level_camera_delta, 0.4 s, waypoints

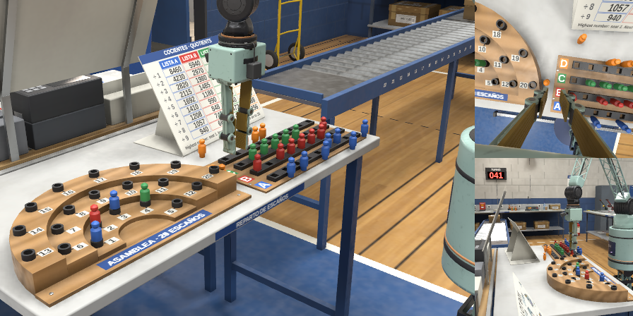R -3 535 1380, -2 100 -1, 64 2 77, 34. Base. Camera 1487, 0 39 92, 100 0 0

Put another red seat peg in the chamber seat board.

R556515542501500498500 B500500500
